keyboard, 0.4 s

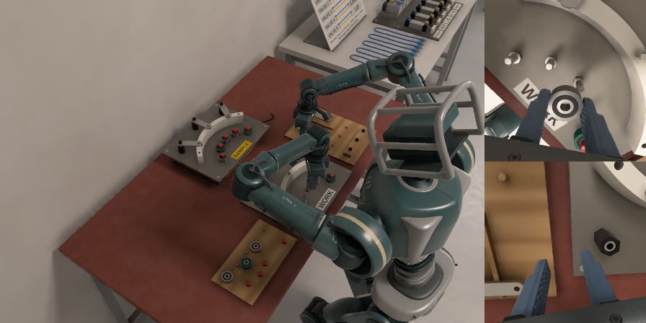R 196 1169 1207, 0 100 -1, -41 -1 -91, 35. L 199 1165 974, 0 100 -1, -9 1 100, 35. Base. Camera 1239, -2 74 68, 100 3 0

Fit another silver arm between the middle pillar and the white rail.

R> d42 f5 w84 e7 z3 L> d27 f11 w44 x35
